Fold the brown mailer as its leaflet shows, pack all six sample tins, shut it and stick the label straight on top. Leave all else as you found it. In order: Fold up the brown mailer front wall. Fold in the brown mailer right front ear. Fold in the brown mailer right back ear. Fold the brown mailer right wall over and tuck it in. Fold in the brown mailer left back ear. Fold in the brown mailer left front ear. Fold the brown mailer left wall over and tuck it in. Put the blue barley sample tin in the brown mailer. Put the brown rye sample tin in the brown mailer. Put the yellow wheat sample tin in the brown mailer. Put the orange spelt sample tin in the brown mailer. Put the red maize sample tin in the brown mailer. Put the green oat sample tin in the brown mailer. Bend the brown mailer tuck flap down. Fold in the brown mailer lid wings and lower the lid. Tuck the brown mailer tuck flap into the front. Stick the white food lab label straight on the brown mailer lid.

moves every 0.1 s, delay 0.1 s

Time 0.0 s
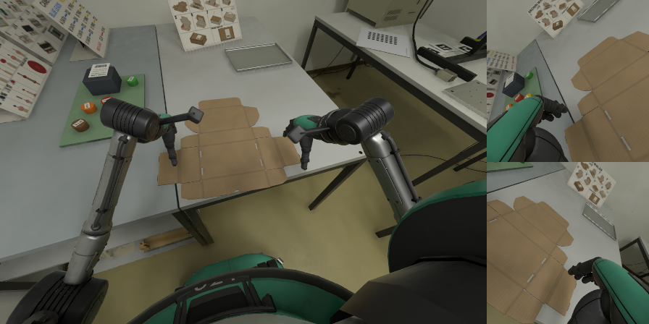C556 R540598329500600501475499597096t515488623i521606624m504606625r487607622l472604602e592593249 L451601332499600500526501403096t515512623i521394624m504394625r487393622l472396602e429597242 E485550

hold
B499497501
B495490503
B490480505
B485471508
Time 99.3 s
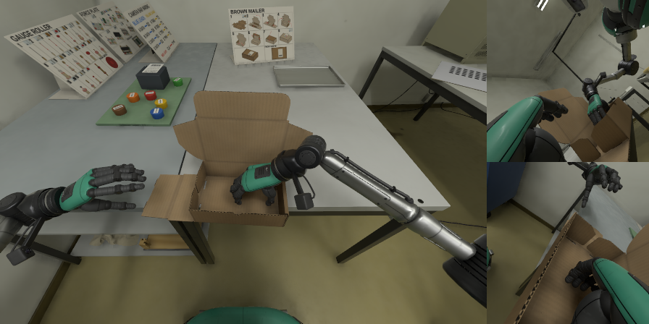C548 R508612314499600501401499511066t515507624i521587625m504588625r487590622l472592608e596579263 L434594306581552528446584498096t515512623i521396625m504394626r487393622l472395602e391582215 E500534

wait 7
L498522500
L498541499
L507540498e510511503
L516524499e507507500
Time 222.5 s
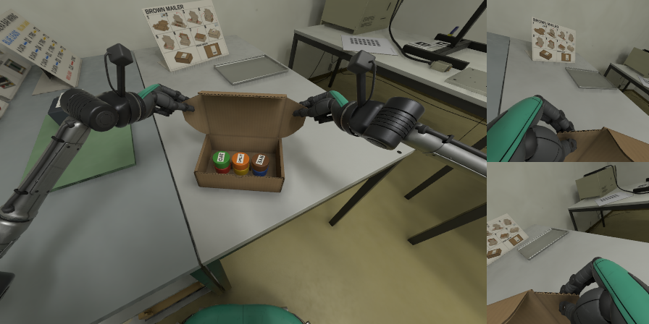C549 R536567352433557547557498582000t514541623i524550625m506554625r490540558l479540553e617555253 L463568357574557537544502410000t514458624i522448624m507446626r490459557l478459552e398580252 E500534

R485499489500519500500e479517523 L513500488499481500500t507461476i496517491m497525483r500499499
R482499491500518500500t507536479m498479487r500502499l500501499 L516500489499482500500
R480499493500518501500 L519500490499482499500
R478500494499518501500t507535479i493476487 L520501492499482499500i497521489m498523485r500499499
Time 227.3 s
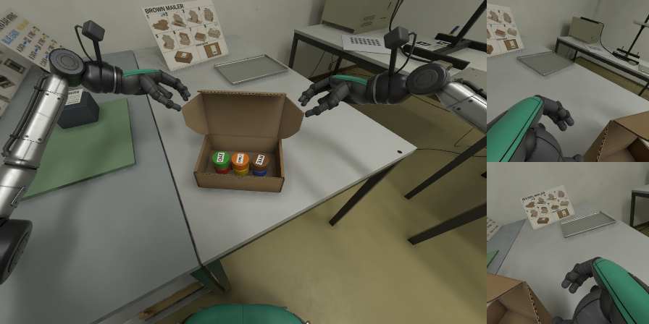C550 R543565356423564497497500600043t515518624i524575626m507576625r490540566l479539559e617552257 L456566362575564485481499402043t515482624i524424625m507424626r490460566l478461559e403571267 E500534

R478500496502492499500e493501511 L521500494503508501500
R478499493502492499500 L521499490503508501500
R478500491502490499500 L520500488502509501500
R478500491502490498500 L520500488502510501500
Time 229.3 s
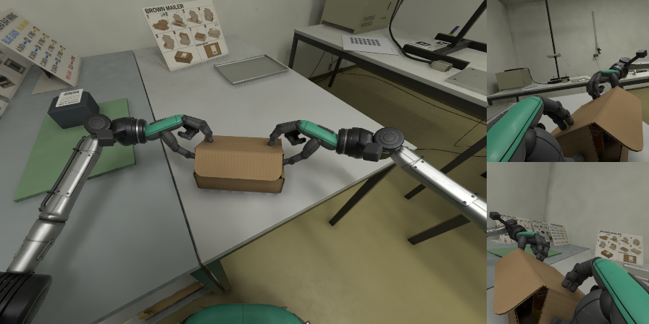C550 R525585333431572496444450566044t516518625i524576625m507578626r490540566l479539559e613570247 L471585337567572486435550443044t516482624i524424625m507422626r490460566l478461559e407587252 E500534

R502506499502486487500t499500500 L498506500504514513500t499500500
R501506500502487487500t499499500i500500501m499496499 L498505500504513513500
R503497501498491488500m500496499 L497497501500509512500m500504500
R506484504492498491500e499483518 L495484505494502510500
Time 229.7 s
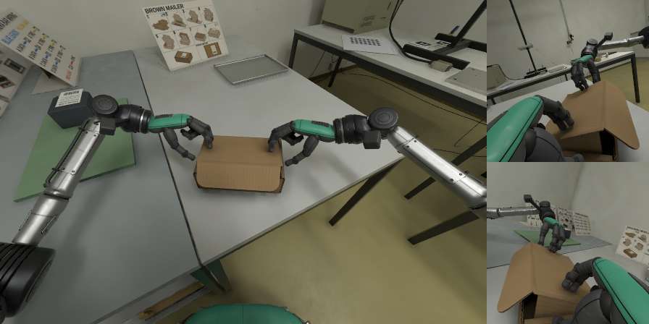C550 R526588333447583486425461552043t515519624i524576625m506578625r490540566l479539559e610568255 L469588336550584478417539460043t515482624i524425625m506423625r490460566l478461559e407581261 E500534

R511473506490502493500t500499500m500497500e502479514 L490473507491498508500m500503500
R517469506491503495500m500499500 L484468508491497506500m500501500
R522468504493502496500m500501501 L479468507493498505500m500499500
R526469503494502497500 L475469507495499504500m500498500
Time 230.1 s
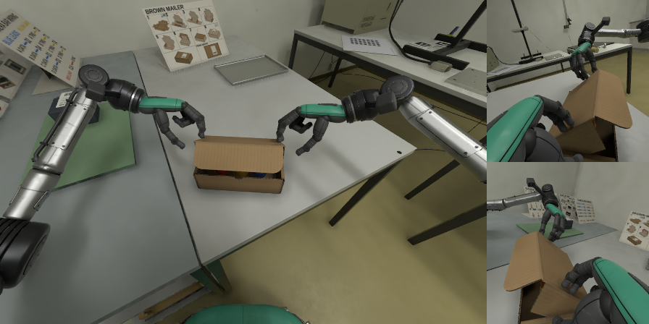C549 R532577334454585476422475558042t515518624i524575626m506574625r490540566l479539559e610561261 L463578339541586469414525454041t515482624i524425625m506426625r490460566l478461559e406574268 E500534

R521476502496501498500 L480477505
R510489500 L490489502499500501500
hold
hold
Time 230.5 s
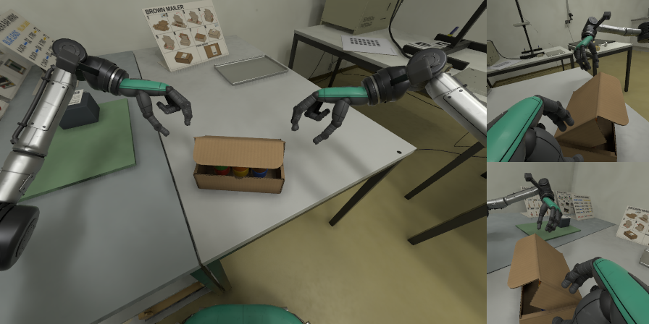C549 R539570335456585472423479560043t515518624i524575626m506575626r490540566l479539559e611557262 L457570340539586466414520453042t515482624i524425625m506424625r490460566l478461559e405567272 E500534

R499499500500501499500m500501500 L501500501501500500500
R494497499498505495500t500494500i500506500m500506500 L505502509505504498500t500494500i500506500m500506500
R488494497496511491500t500489500i500512500m500512500 L508505517510507496500t500488500i500512500m500512500
R485492497496514488500t500486500i500514500m500514500 L510507522513509495500t500488500i500512500m500512500
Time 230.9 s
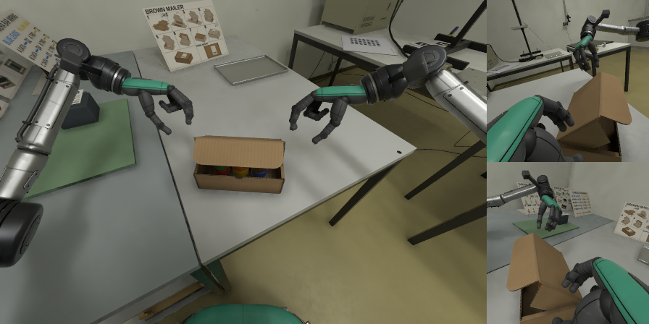C549 R537569334458587472425484564048t515515624i524578626m506578626r490540566l479539559e612556262 L458571343539586468413524457037t515479624i524427625m506427625r490460566l478461559e406567273 E500534

R485492497496515488500t500490500 L510508522514509495500t500489500i500511500m500511500
R484492497495514488500 L510508522513509495500t500496499i499503499m500503499r500500499
R484492497495514488500 L509507522513509495500t501483494i498509497m500508496r500500497l501499498
R485492497496515488500 L509507522513509495500t500499500i500502500m500502500r499500500l501500500
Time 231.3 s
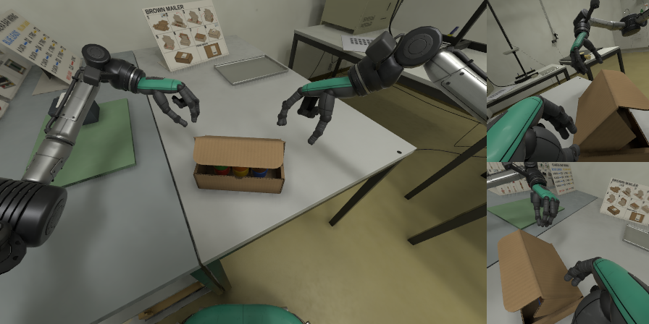C549 R531566333468591473438501579072t515503624i524590626m506590626r490540566l479539559e611551265 L462574353542588479411537475013t515467624i523439625m506439625r490460566l478461559e414564280 E500534

R485492497496515489500 L510507522514509495500t501492498i500505499m500505499r500500499
R485492497495514489500 L510507522514509495500t502483493i499509497m499509497r500500498l500500499
R484492497495514488500 L511509521514508496500t500503501i500499501m500499501r500500501l500500501
R484492497495514488500 L517516517513505497500t500493498i499503499m500504499r500500499l500499499
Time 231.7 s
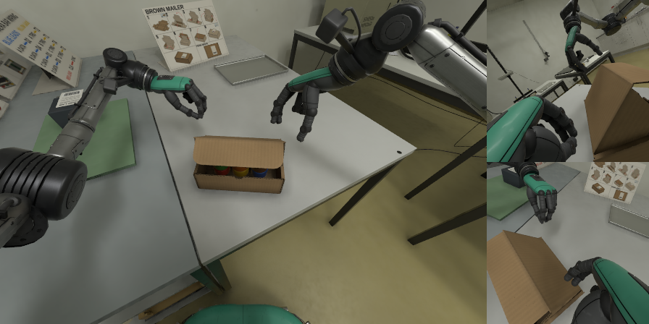C549 R525563332477593472458516589072t515503624i524590626m506591626r490540566l479539559e607547272 L466577363547588490412547495000t516455620i523446623m506447622r490460564l479461558e423557287 E500534

R484492497496514488500e479484522 L524524512511502498500t499511504i501496502m501494503r500500502l500500502
R485492498496514488500e478483521 L530529505507500499500l500500501
R485492498496515488500 L533532500
R484493498495515488500 L533532498501499501500
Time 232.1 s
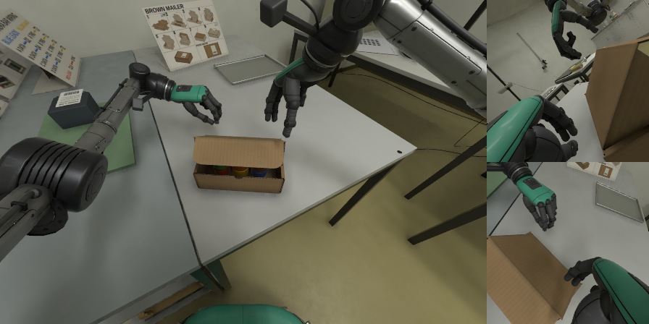C549 R519560331487594470481528594072t515503624i524590626m506591626r490540566l479539559e598541280 L477587367549587500413549504006t515463624i523442625m506442625r490460566l479461560e432555290 E500534

R482495497495514488500 L531530496
R473501499496511490500e466480518 L527521494500500500500
R463508501497508492500e463482517 L522512492499502499500
R461517503498505496500e464493514 L517506492499503499500
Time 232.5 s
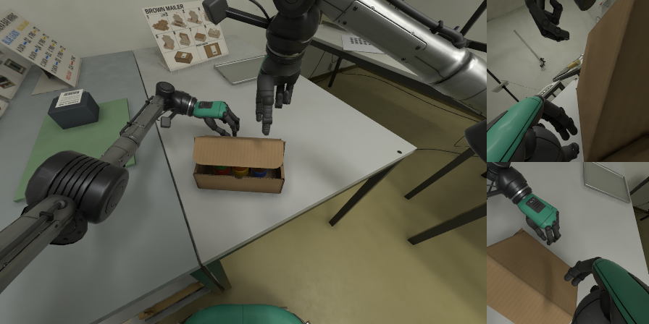C549 R509560330496593464503536593072t515503624i524590626m506591626r490540566l479539559e585534289 L489598366549587500413549504009t515465624i524441626m506441625r490460566l479461560e438561289 E500534

R465524503e470505510 L514504492498503499500
R479526501502500500500 L513502493
R492525499504499500500 L512502492499501500500
R500516499 L508500495
